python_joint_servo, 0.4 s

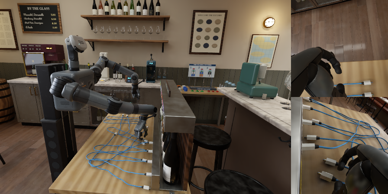R joints 70 4 -77 42 -117 105 4, 520 7 20, 23 -7 -97, -60 -79 -9, 12, tips 18 27 108, 26 66 109, 6 44 75, -13 40 67. L joints 54 117 -79 103 -73 62 -60, 428 469 183, 36 -48 -80, 41 -69 60, 11, tips 17 -27 107, 26 -65 109, 6 -44 75, -13 -40 67. Torso joints 667. Base. Camera 601 -997 636, -7 96 -28, 100 8 2
right.servo_j([1.218, 0.078, -1.339, 0.738, -2.044, 1.840, 0.071])
right.gripper.move(0.012)
right.move_thumb(0.018, 0.027, 0.108)
right.move_index(0.026, 0.066, 0.109)
right.move_middle(0.006, 0.044, 0.075)
right.move_ring(-0.013, 0.040, 0.067)
left.servo_j([0.946, 2.037, -1.384, 1.803, -1.273, 1.089, -1.051])
left.gripper.move(0.011)
left.move_thumb(0.017, -0.027, 0.107)
left.move_index(0.026, -0.065, 0.109)
left.move_middle(0.006, -0.044, 0.075)
left.move_ring(-0.013, -0.040, 0.067)
torso.move(0.667)
base.move(0.000, 0.000, 0.000)

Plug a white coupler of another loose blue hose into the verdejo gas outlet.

right.servo_j([1.215, 0.081, -1.339, 0.740, -2.046, 1.832, 0.069])
right.move_thumb(0.018, 0.027, 0.107)
right.move_index(0.025, 0.066, 0.109)
left.servo_j([0.946, 2.035, -1.383, 1.802, -1.273, 1.090, -1.050])
left.move_index(0.026, -0.065, 0.110)
left.move_middle(0.006, -0.043, 0.075)
